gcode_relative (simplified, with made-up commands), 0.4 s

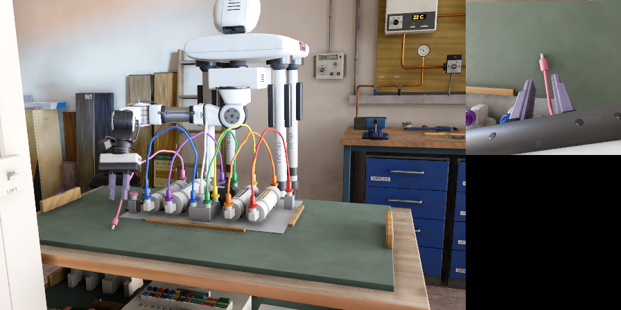R 777 -170 96, 40 11 -91, 25 -97 0, 26. Base. Camera 1785 527 429, -93 -32 -18, -32 95 -2

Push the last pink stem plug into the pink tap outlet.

G91 G1 X18.7 Y3.4 Z-25.1 A-0.4 B0.4 C0.6 S26.1
